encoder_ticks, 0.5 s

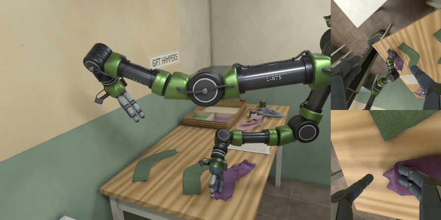R joints -26 14 78 50 -71 107, 505 106 812, 0 24 -97, 1 -97 -24, 50, tips 0 -34 146, 12 33 147, -12 33 147. L joints 16 75 39 38 -109 150, 716 330 1217, -42 -21 -88, 76 -62 -21, 100, tips 0 59 145, 12 -58 147, -12 -58 147. Torso joints 653. Base. Camera 163 1040 1500, 49 -82 -29, -87 -49 -8
1755,2205,2938,2621,1240,3268,50,0,-34,146,12,33,147,-12,33,147,2236,2896,2490,2480,812,3754,100,0,59,145,12,-58,147,-12,-58,147,653,0,0,2048

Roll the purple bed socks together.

1736,2211,2981,2549,1176,3310,50,0,-35,146,12,33,147,-12,33,147,2236,2896,2490,2480,812,3754,100,0,59,145,12,-58,147,-12,-58,147,653,0,0,2048
